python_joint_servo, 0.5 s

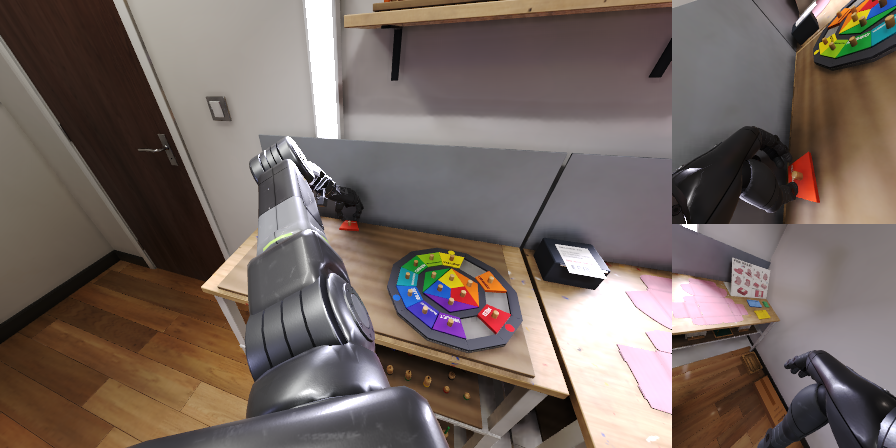R joints 20 128 27 92 125 -90 17, 313 -385 552, 0 0 -100, 100 0 0, 96, tips 15 -12 123, 21 106 124, 4 106 125, -13 107 122, -28 104 102. L joints 29 100 -91 45 22 51 70, 197 823 60, 9 16 -98, -100 4 -9, 27, tips 15 -26 125, 24 -68 126, 6 -68 125, -10 -41 65, -21 -39 59. Torso joints 276. Base. Head 79 36. Camera 32 88 582, 12 80 -59, 98 -19 -5
right.servo_j([0.343, 2.233, 0.463, 1.597, 2.186, -1.572, 0.300])
right.gripper.move(0.096)
right.move_thumb(0.015, -0.012, 0.123)
right.move_index(0.021, 0.106, 0.124)
right.move_middle(0.004, 0.106, 0.125)
right.move_ring(-0.013, 0.107, 0.122)
right.move_little(-0.028, 0.104, 0.102)
left.servo_j([0.509, 1.742, -1.580, 0.779, 0.384, 0.892, 1.218])
left.gripper.move(0.027)
left.move_thumb(0.015, -0.026, 0.125)
left.move_index(0.024, -0.068, 0.126)
left.move_middle(0.006, -0.068, 0.125)
left.move_ring(-0.010, -0.041, 0.065)
left.move_little(-0.021, -0.039, 0.059)
torso.move(0.276)
base.move(0.000, 0.000, 0.000)
head.move(1.381, 0.622)

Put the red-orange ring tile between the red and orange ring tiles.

right.servo_j([0.343, 2.234, 0.464, 1.598, 2.186, -1.572, 0.301])
left.servo_j([0.512, 1.728, -1.599, 0.775, 0.405, 0.884, 1.201])
left.gripper.move(0.017)
left.move_thumb(0.015, -0.032, 0.125)
left.move_index(0.024, -0.062, 0.126)
left.move_middle(0.006, -0.063, 0.125)
left.move_ring(-0.010, -0.041, 0.066)
left.move_little(-0.022, -0.039, 0.059)
